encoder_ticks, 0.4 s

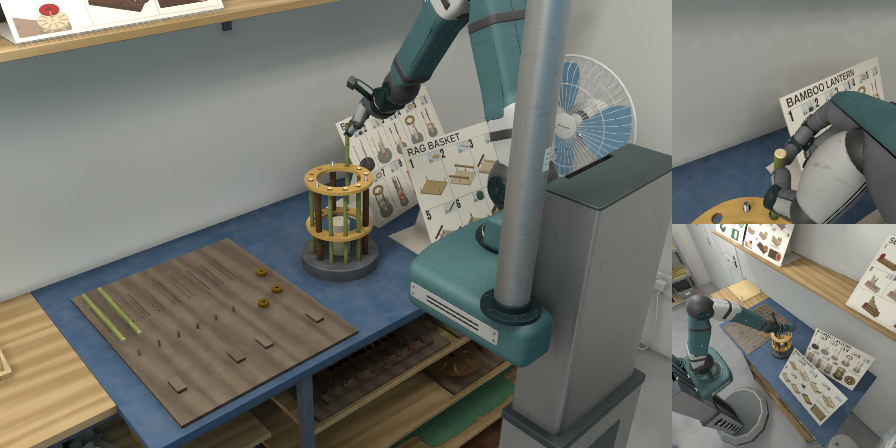R joints 13 17 124 -12 51, 614 -93 1165, 48 37 -80, 62 -78 1, 0, tips 17 36 106, 19 56 108, 7 45 62. Torso joints 778. Base. Camera -541 906 1764, 67 -56 -48, -65 -76 -2
2198,2242,3462,1909,2626,0,17,36,106,19,56,108,7,45,62,778,0,0,2048

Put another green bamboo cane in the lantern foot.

2198,2259,3463,1893,2619,0,17,43,103,21,49,104,7,45,63,778,0,0,2048
